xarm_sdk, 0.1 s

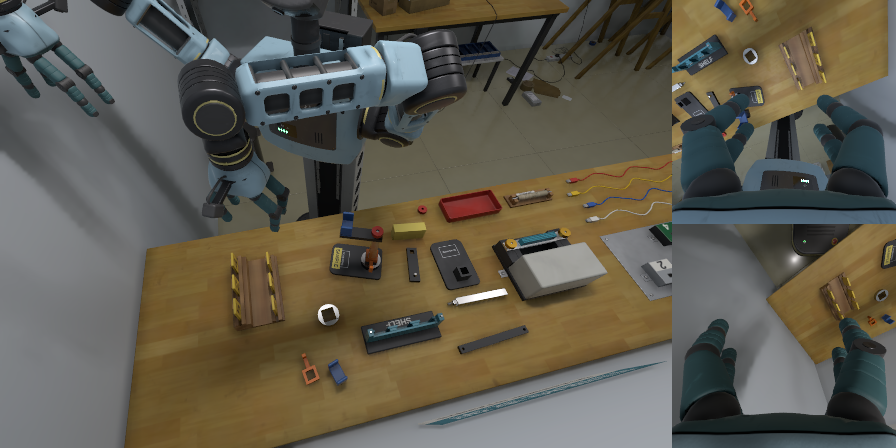R 403 -293 523, 0 0 -100, 0 100 0, 112, tips 19 -66 131, 19 66 131, -19 66 131, -19 -66 131. L 444 73 417, 0 1 -100, 15 -99 -1, 70, tips 19 42 131, 19 -44 131, -19 -44 131, -19 44 131. Base. Camera 679 316 860, -50 -19 -84, -37 93 1
right.set_servo_cartesian([403.3, -292.8, 523.0, 180.0, -0.1, 180.0])
right.set_gripper_position(850)
right.move_thumb(18.6, -65.8, 131.2)
right.move_index(18.6, 65.7, 131.2)
right.move_middle(-18.6, 65.7, 131.2)
right.move_ring(-18.6, -65.7, 131.2)
left.set_servo_cartesian([444.1, 73.0, 416.5, -179.6, 0.1, 8.5])
left.set_gripper_position(531)
left.move_thumb(18.6, 42.1, 131.4)
left.move_index(18.6, -43.9, 131.5)
left.move_middle(-18.6, -43.9, 131.5)
left.move_ring(-18.6, 43.7, 131.5)
base.move(0.0, 0.0, 0.0)

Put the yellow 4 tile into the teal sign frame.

right.set_servo_cartesian([403.1, -292.8, 523.1, 180.0, -0.1, 180.0])
left.set_servo_cartesian([441.5, 40.9, 359.1, -180.0, 0.0, 14.0])
left.set_gripper_position(383)
left.move_thumb(18.6, 31.1, 131.4)
left.move_index(18.6, -32.9, 131.5)
left.move_middle(-18.6, -32.9, 131.5)
left.move_ring(-18.6, 32.7, 131.4)
base.move(0.0, 0.1, 0.0)
